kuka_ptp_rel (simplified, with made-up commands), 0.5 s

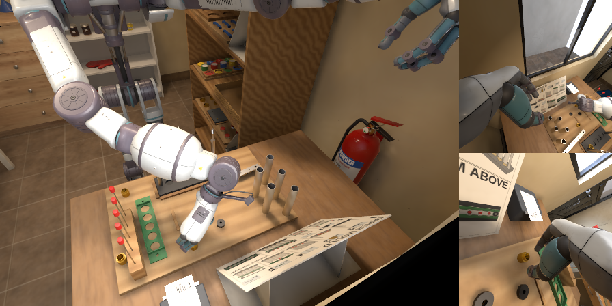R joints 74 -5 -81 44 32 -104 94, 779 46 76, -26 -20 -95, 60 -80 0, 25, tips 21 26 153, 22 90 155, 8 54 93. L joints 101 36 -19 27 59 -106 -12, 808 541 597, -26 -47 -85, -96 20 18, 42, tips 22 -27 153, 30 -89 155, 6 -89 154. Torso joints 561. Base. Camera 1145 -17 807, -63 32 -71, 41 91 4

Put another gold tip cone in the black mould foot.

R: PTP_REL {A1 0.42, A2 -2.31, A3 -4.47, A4 -5.70, A5 3.27, A6 5.03, A7 0.34}
R: GRIP(18.4)
R: SET_thumb({thumb_x 0.3, thumb_y 5.5, thumb_z 0.7})
R: SET_index({index_x 0.4, index_y -3.9, index_z 0.0})
L: PTP_REL {A1 -0.38, A2 0.08, A3 0.13, A4 0.73, A5 0.13, A6 -0.17, A7 0.38}
